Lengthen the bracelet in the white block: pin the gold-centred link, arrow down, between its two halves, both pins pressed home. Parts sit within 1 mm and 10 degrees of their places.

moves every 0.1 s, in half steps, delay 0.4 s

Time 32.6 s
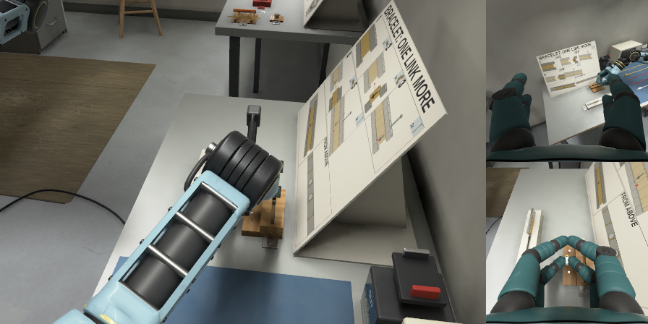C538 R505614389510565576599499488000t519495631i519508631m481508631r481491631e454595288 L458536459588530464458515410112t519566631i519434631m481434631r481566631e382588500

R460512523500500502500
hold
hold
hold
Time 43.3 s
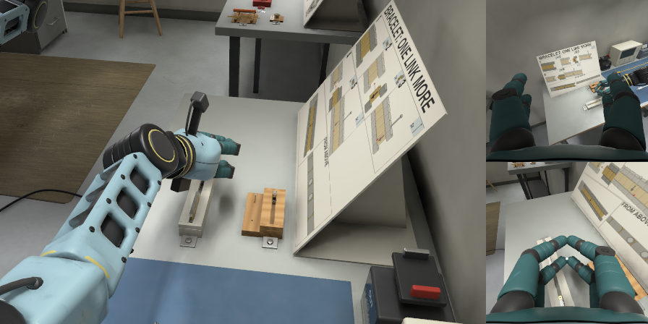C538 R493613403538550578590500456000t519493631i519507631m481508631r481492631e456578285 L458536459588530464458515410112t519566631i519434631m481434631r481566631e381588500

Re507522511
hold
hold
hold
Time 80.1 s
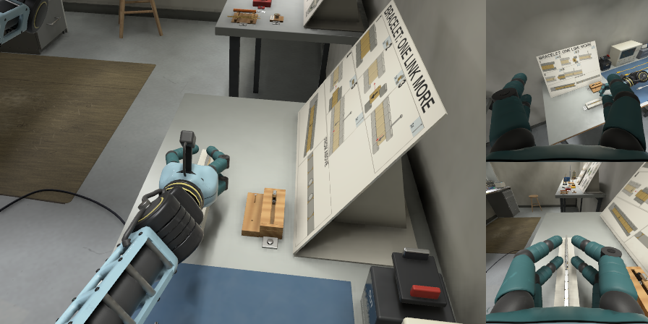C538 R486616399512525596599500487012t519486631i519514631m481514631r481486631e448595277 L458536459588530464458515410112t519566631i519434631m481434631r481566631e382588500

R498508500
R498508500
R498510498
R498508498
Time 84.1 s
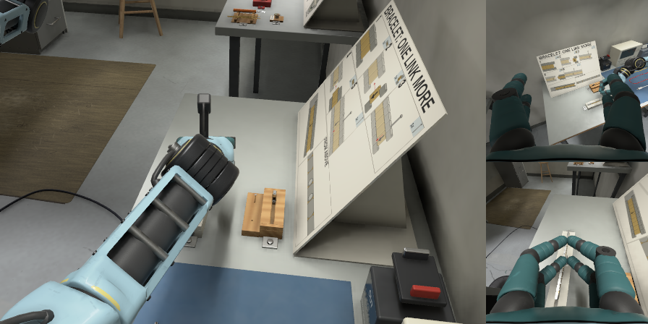C538 R489611399496552585600500505000t519493631i519507631m481507632r481492632e454582283 L458536459588530464458515410112t519566631i519434631m481434631r481566631e382588500

R519500483461470490500
R519502483462468488500
R518502481462468486500
R518502481463468484500
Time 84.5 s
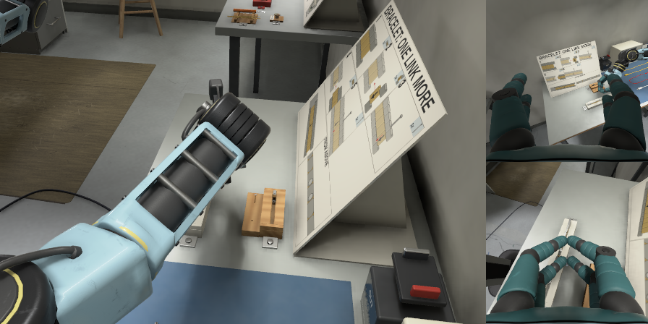C538 R492611397486570570598500520000t519493631i519507631m481507632r481492632e458575292 L458536459588530464458515410112t519566631i519434631m481434631r481566631e381588500

R518502479463468484500
R518504479465468481500
R518506479465468481500
R518506479466468479500
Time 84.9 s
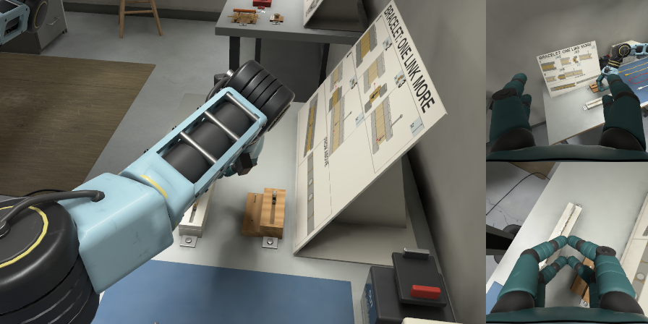C538 R495612394480583552593500537000t519493631i519507631m481507632r481492632e461570302 L458536459588530464458515410112t519566631i519434631m481434631r481566631e381588500

R516508480466468479500
R514508482468468477500
R512510483469468474500
R511510483471468472500
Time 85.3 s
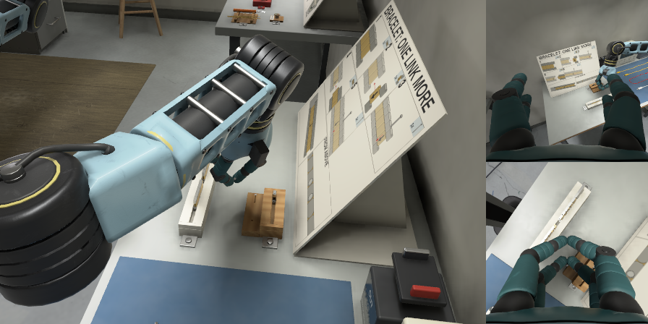C538 R498613391481593532585500552000t519493631i519507631m481507632r481492632e461566312 L458536459588530464458515410112t519566631i519434631m481434631r481566631e381588500

R509510484471468472500
R505514485473468471500
R503520487472468469500
R503526487474470469500
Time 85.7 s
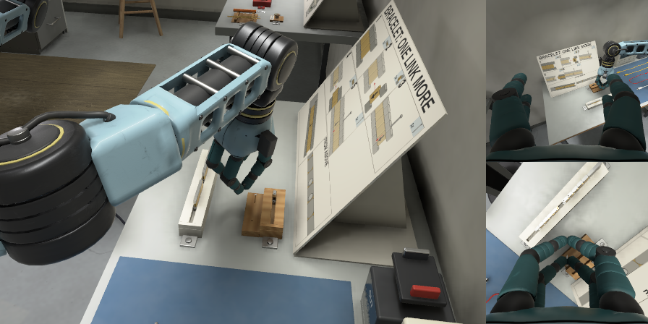C538 R501615388489598513575500566000t519493631i519507631m481507632r481492632e461564319 L458536459588530464458515410112t519566631i519434631m481434631r481566631e381588500

R501532487476470468500
R500532490484478477500e498490502
R499530494
R499528496
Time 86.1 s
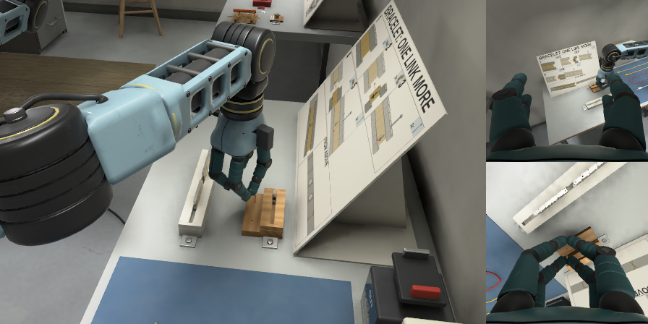C538 R502617386503600498562500578000t519493631i519507631m481507632r481492632e460561322 L458536459588530464458515410112t519566631i519434631m481434631r481566631e381588500

R499524496
R500522498
R498516498
hold
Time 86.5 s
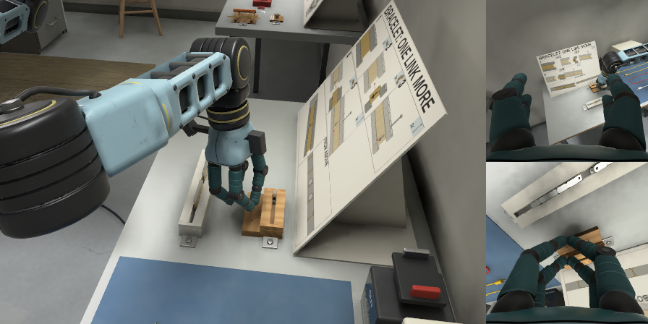C538 R503622385516598490553500585000t519493631i519507631m481507632r481492632e459559322 L458536459588530464458515410112t519566631i519434631m481434631r481566631e382588500

hold
hold
hold
hold
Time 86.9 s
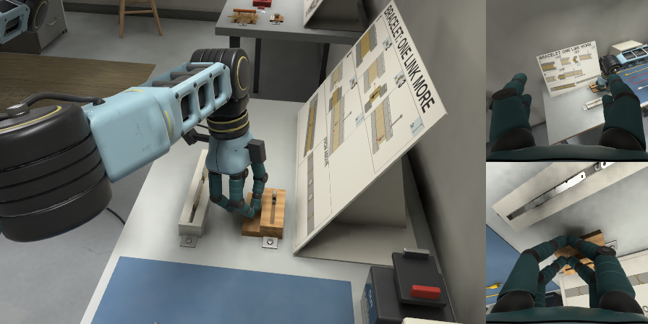C538 R503626385516598490553500585000t519493631i519507631m481507632r481492632e460561322 L458536459588530464458515410112t519566631i519434631m481434631r481566631e382588500

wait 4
R499502496
R499504496
R499506496
R499506496
R499506496
R500506498
R498506498
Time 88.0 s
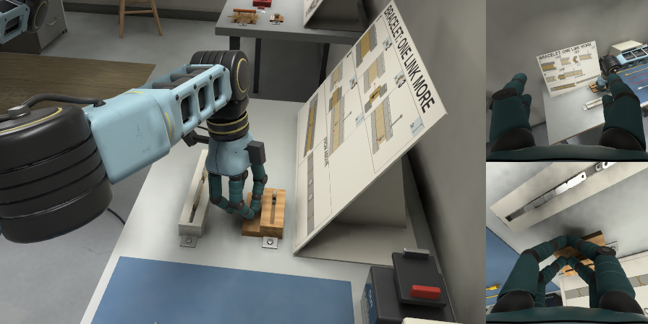C538 R503626384516598490553500585000t519493631i519507631m481507632r481492632e460561322 L458536459588530464458515410112t519566631i519434631m481434631r481566631e382588500

R498506498
hold
hold
hold
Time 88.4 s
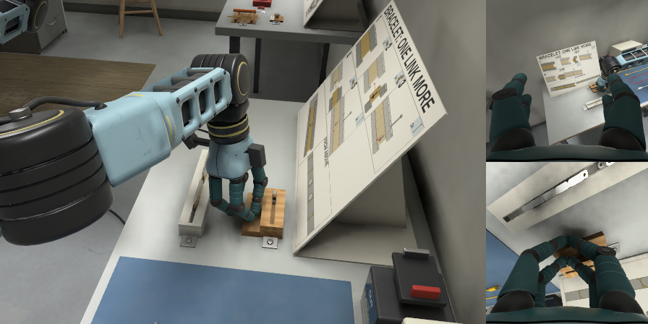C538 R503628384516598490553500585000t519493631i519507631m481507632r481493632e460562322 L458536459588530464458515410112t519566631i519434631m481434631r481566631e382588500

hold
Rt500501500r500502499
hold
Rm500498499
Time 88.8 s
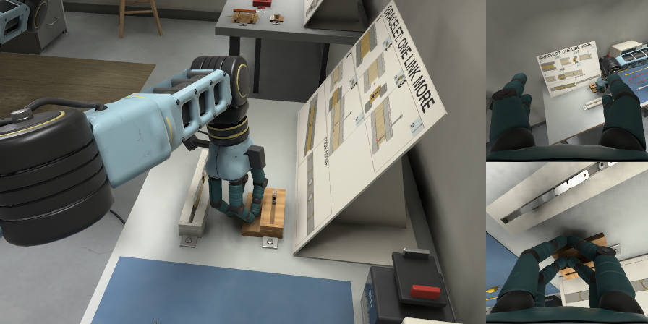C538 R503628384516598490553500585000t519493631i519507631m481507631r481493631e460562322 L458536459588530464458515410112t519566631i519434631m481434631r481566631e382588500

R500492498
R500484498i500498500
R498474498t500502499i500498499
R497466497
R497454497i500498499
R497448497
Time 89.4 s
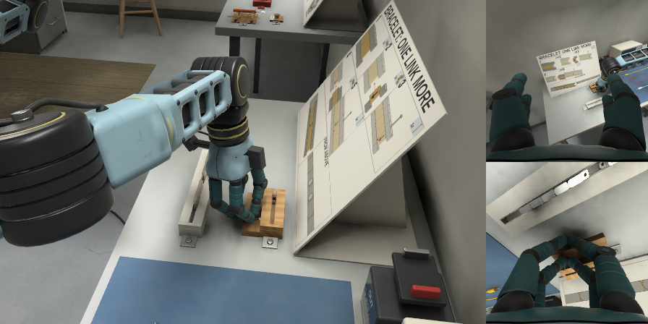C538 R503628384516598490553500585000t519493631i519508631m481507631r481493631e460562322 L458536459588530464458515410112t519566631i519434631m481434631r481566631e382588500

R498458498t500501500
R500474498
hold
hold
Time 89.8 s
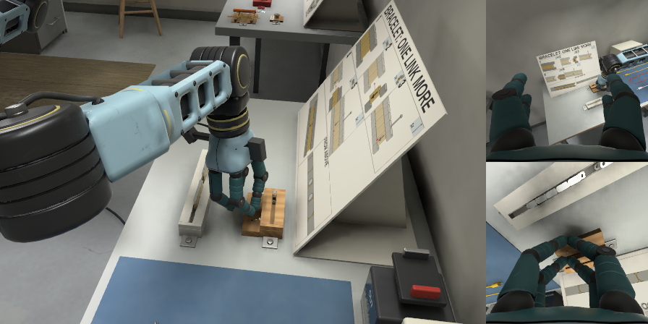C538 R503624384516598490553500585000t519494631i519507631m481507631r481493631e460560322 L458536459588530464458515410112t519566631i519434631m481434631r481566631e382588500

hold
hold
hold
hold
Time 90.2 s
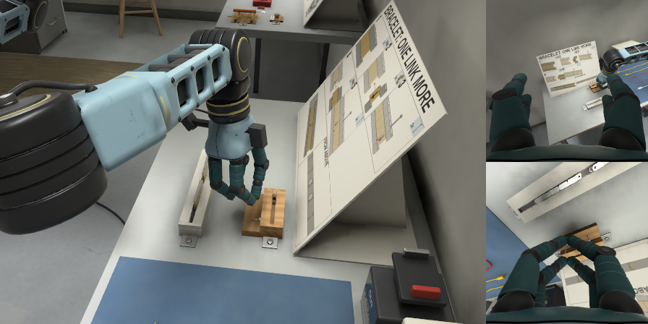C538 R503619384516598490553500585000t519494631i519507631m481507631r481493631e459558322 L458536459588530464458515410112t519566631i519434631m481434631r481566631e382588500

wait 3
Rt500499500i500500501m500499500r500501500
Rt500486504i500513504m500513504r500487504
Rt500470505i500527505m500529505r500471505
Rt500452502i500548502m500552501r500448501
Rt500456497i500547498m500542499r500458499
Rt500470495i500536495m500534495r500466495
Rt500484496i500520495m500519495r500481495
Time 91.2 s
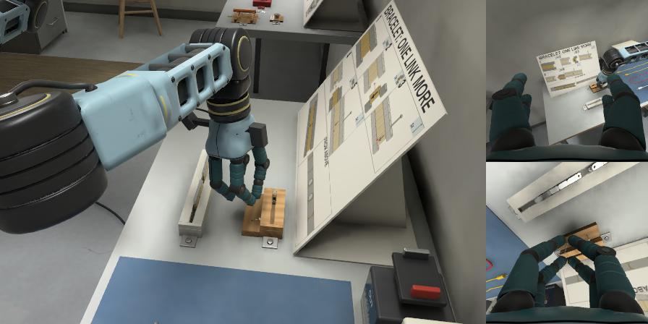C538 R503619384516598490553500585009t519487633i519512633m481511633r481489633e459558322 L458536459588530464458515410112t519566631i519434631m481434631r481566631e382588500

hold
hold
Rt500511500i500490500m500490500r500510500
Ri500488500m500488500r500512500
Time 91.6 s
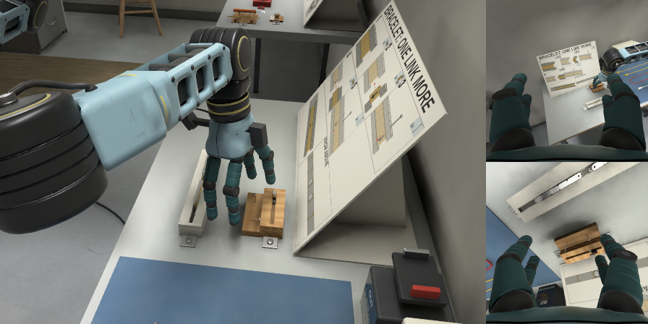C538 R503619384516598490553500585105t519439632i519560633m481558633r481442633e459558322 L458536459588530464458515410112t519566631i519434631m481434631r481566631e382588500

Rt500511500i500489500
Rt500510499i500490499m500490499r500510499
Rt500510499i500490499m500490499r500510499
Rt500511495i500489496m500489495r500511495
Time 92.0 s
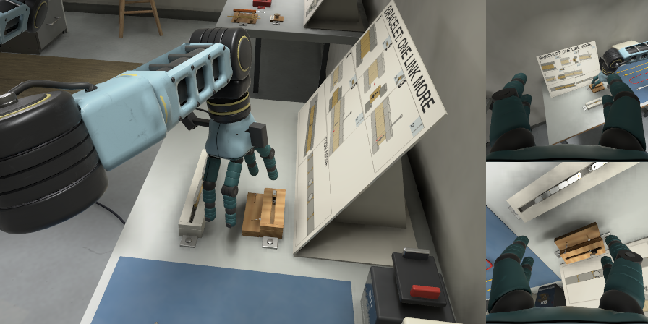C538 R503619384516598490553500585105t519440632i519561632m481561632r481439632e459558322 L458536459588530464458515410112t519566631i519434631m481434631r481566631e382588500

Rt500512487i500488489m500488488r500512488
Rt500516482i500483482m500483482r500517482
Rt500514485i500485484m500485484r500515484
Rt500510489i500488487m500488488r500511488
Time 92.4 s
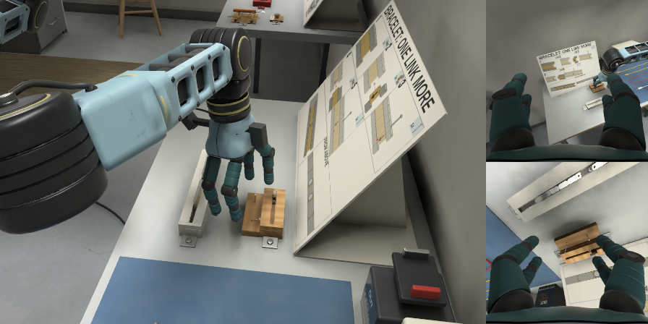C538 R503619384516598490553500585078t519453631i519548631m481548631r481452631e459558322 L458536459588530464458515410112t519566631i519434631m481434631r481566631e382588500

Rt500509494i500491492m500491492r500509492
Rt500509497i500492495m500492496r500508496
Rt500511499i500491498m500491498r500510498
Rt500505500i500490499m500492499
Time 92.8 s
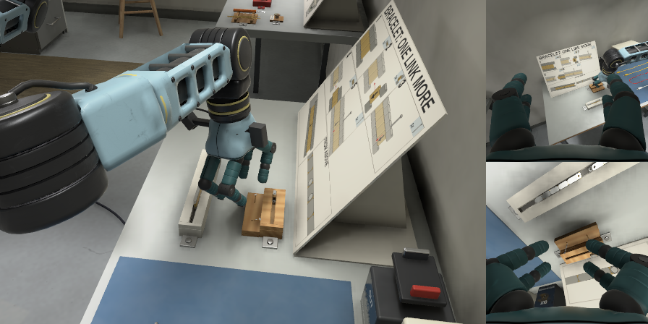C538 R503619384516598490553500585043t519471613i519530615m481530615r481470615e459558322 L458536459588530464458515410112t519566631i519434631m481434631r481566631e382588500

Rt500505500i500495500
Rt500503500i500495500m500495500r500505500
Rt500504498i500497498m500497498r500504498
Rt500501500i500498500m500498500r500503500
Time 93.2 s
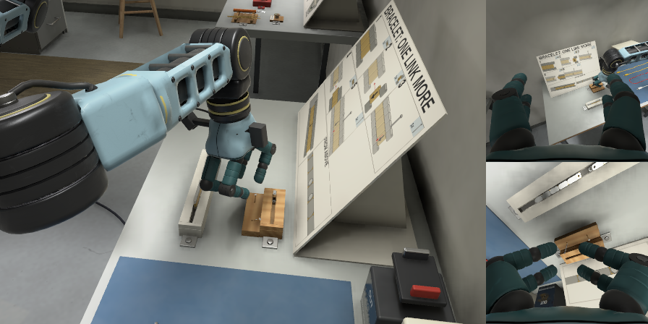C538 R503619384516598490553500585022t519482609i519521609m481520609r481480609e459558322 L458536459588530464458515410112t519566631i519434631m481434631r481566631e382588500

Rr500501500
Rm500499501
hold
hold
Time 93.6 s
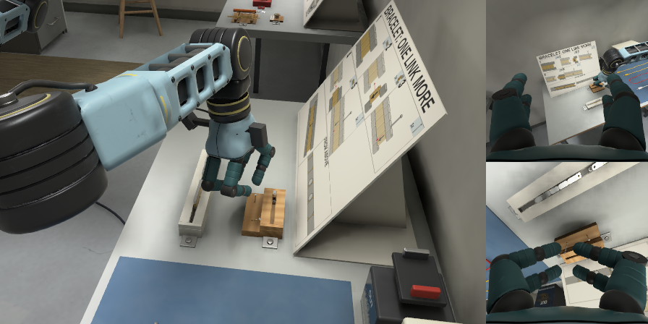C538 R503619384516598490553500585012t519486608i519515608m481515608r481486608e459558322 L458536459588530464458515410112t519566631i519434631m481434631r481566631e382588500

R508504488503510503500
R517512478508522506500
R528518469510532510500
R532520462513538513500
R536522459514540515500
R536522459514542515500
R531526464513538511500
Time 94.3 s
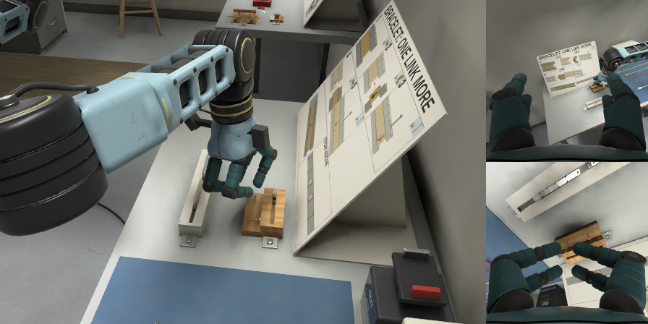C538 R504619383514599491556500583012t519486609i519515609m481514609r481486609e459559321 L458536459588530464458515410112t519566631i519434631m481434631r481566631e382588500

R522528472510532510500
R512526483
R506522490
hold
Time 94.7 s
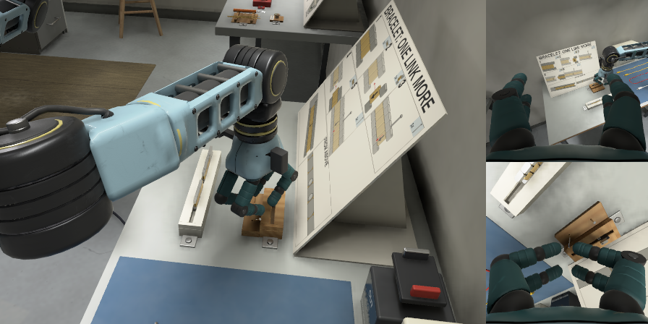C538 R509623378505600496572499569012t519486609i519515609m481514609r481486609e460563319 L458536459588530464458515410112t519566631i519434631m481434631r481566631e382588500

hold
hold
hold
hold
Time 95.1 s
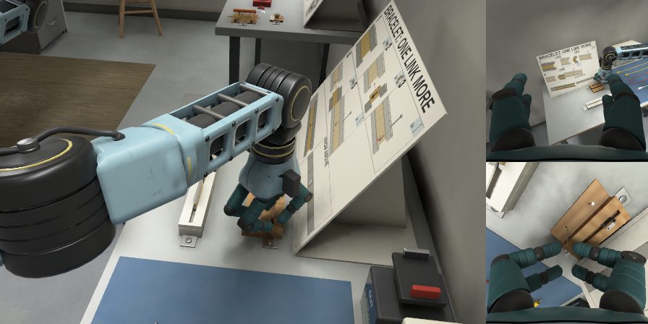C538 R512627375500600500581500559012t519486609i519515609m481514609r481486609e461566318 L458536459588530464458515410112t519566631i519434631m481434631r481566631e382588500

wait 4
R500502498
R500504498
R498508498
R498508498
R497508497
R497508497
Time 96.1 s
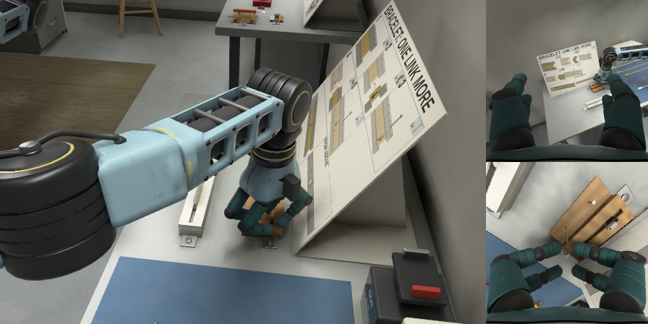C538 R513628375500600500581500558012t519486609i519515609m481514609r481486609e461567318 L458536459588530464458515410112t519566631i519434631m481434631r481566631e382588500

hold
hold
hold
hold
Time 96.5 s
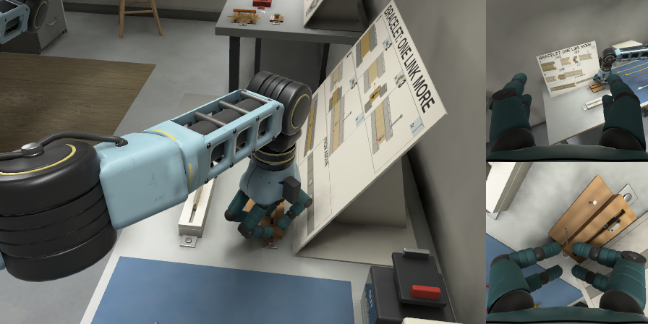C538 R513629375500600500581500558012t519486609i519515609m481514609r481486609e461567318 L458536459588530464458515410112t519566631i519434631m481434631r481566631e382588500

Rt500505500i500495500m500495500r500505500
R500500498
Rt500505500i500495500m500495500r500505500
Rt500505500i500495500m500495500r500505500
R498500498t500505500i500495500m500495500r500505500
Ri500495500m500495500r500505500
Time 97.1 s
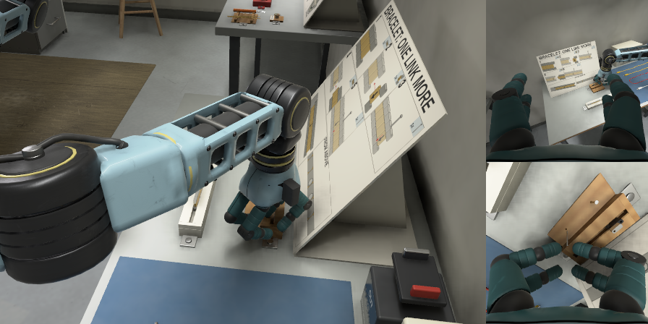C538 R513630375500600500581500558011t519487609i519514609m481513609r481486609e461568318 L458536459588530464458515410112t519566631i519434631m481434631r481566631e382588500

Rt500501499i500498499m500498499r500502499
Rt500502498i500498498m500497497r500503497
Rt500501498r500502497
Rt500502499i500498499m500497498r500503498
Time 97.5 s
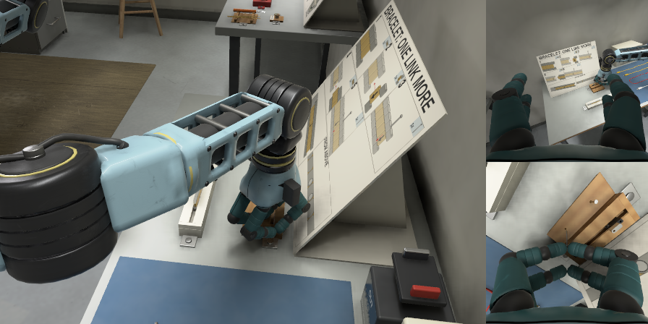C538 R513630375500600500581500558000t519493609i519508609m481507609r481492609e461568318 L458536459588530464458515410112t519566631i519434631m481434631r481566631e382588500

hold
hold
hold
hold
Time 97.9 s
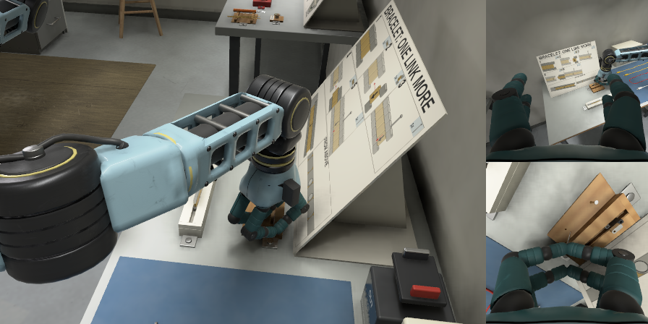C538 R513630375500600500581500559000t519495608i519506608m481506609r481494609e461568318 L458536459588530464458515410112t519566631i519434631m481434631r481566631e382588500

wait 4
R497498497
R495496497
R495494497
R493492497
hold
hold
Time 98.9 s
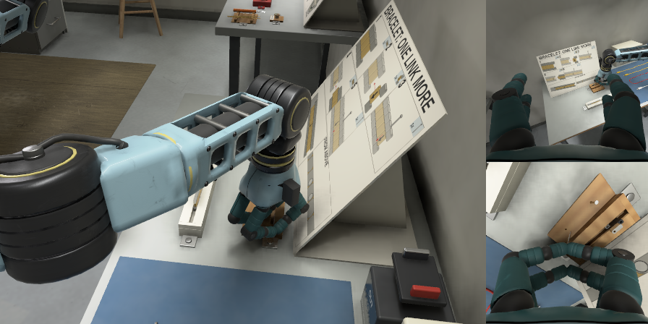C538 R513630375500600500581500559000t519495609i519506609m481506609r481494609e461568318 L458536459588530464458515410112t519566631i519434631m481434631r481566631e382588500

R498498498
hold
hold
hold
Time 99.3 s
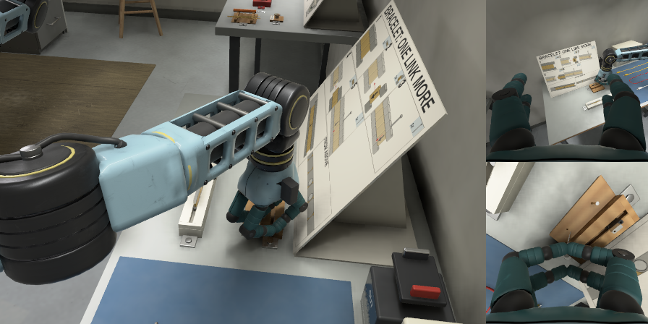C538 R512629375500600500581500558000t519495609i519506609m481506609r481494609e461567317 L458536459588530464458515410112t519566631i519434631m481434631r481566631e382588500

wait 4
R495498497500508500500
R493498495500516500500
R488498494500522500500
R488500494502524500500
R488500494502526500500
R489500496500526500500
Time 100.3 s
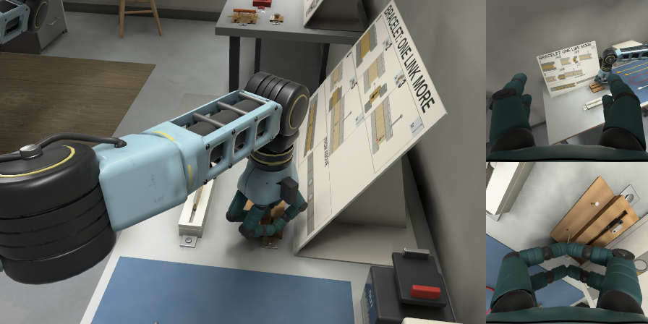C538 R512629375500600500582500557000t519495609i519506609m481506609r481494609e461567317 L458536459588530464458515410112t519566631i519434631m481434631r481566631e382588500

R488498494500526500500
R487498495500526500500
R487498495500526500500
R488500494500524500500
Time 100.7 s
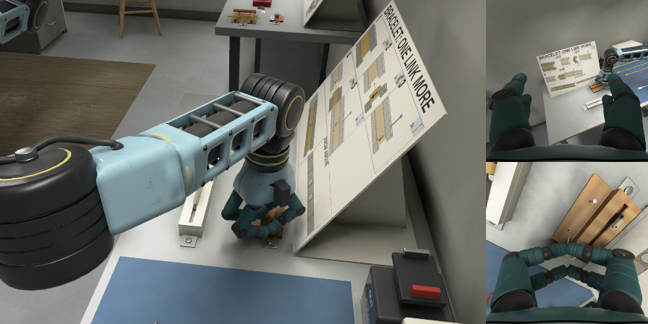C538 R510629374500600500589500546000t519495609i519506609m481506609r481494609e461566315 L458536459588530464458515410112t519566631i519434631m481434631r481566631e382588500

R491500496500518500500t500501500i500497498
hold
hold
Rt500502499i500498499
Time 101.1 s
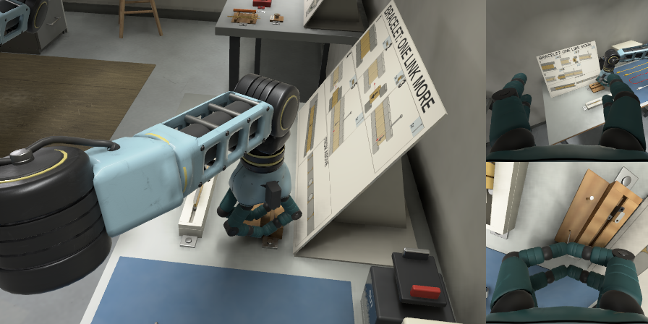C538 R509629374500600500594500533000t519495609i519506609m481506609r481494609e461566314 L458536459588530464458515410112t519566631i519434631m481434631r481566631e382588500

hold
hold
Rt500502498m500497498
Ri500497498m500496498r500503498
